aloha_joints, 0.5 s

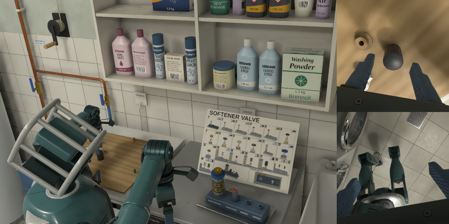R joints 152 42 -110 111 -41 98 -116, 311 -165 345, 0 0 -100, 0 -100 0, 110. L joints 102 121 -94 79 -98 95 -55, 116 720 69, 0 0 -100, -22 -98 0, 57. Torso joints 361. Base. Camera 212 -1007 1092, 14 88 -45, 98 -20 -9
[1.788, 2.117, -1.646, 1.379, -1.705, 1.662, -0.957, 0.52, 2.651, 0.741, -1.918, 1.936, -0.711, 1.710, -2.027, 1.00, 0.361, 0.000, 0.000, 0.000]

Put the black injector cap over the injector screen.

[1.793, 2.127, -1.694, 1.387, -1.702, 1.610, -0.961, 0.52, 2.651, 0.740, -1.918, 1.936, -0.710, 1.710, -2.027, 1.00, 0.361, 0.000, 0.000, 0.000]
